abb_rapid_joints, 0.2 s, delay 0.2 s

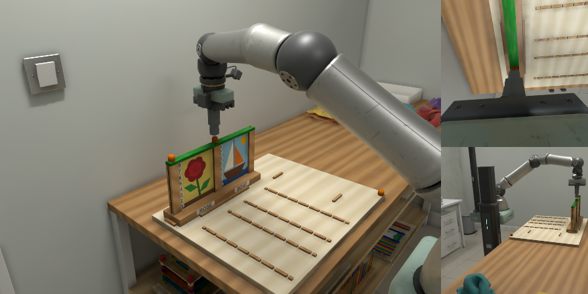R joints 68 51 -51 62 37 82 -113, 18 -641 234, 0 0 -100, -2 100 0, 0. Torso joints 487. Base. Camera 667 26 593, -65 -64 -40, -70 72 -2
MoveAbsJ [67.8,50.8,-50.6,62.4,37.0,81.8,-112.9], vmax, fine, tool0;
g_MoveTo 0.0;
Set_torso [487.0];
Set_base [0.0,0.0,0.0];

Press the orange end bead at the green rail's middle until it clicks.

MoveAbsJ [67.6,51.5,-50.0,63.9,37.2,79.8,-113.3], vmax, fine, tool0;
Set_base [-0.1,0.0,0.0];
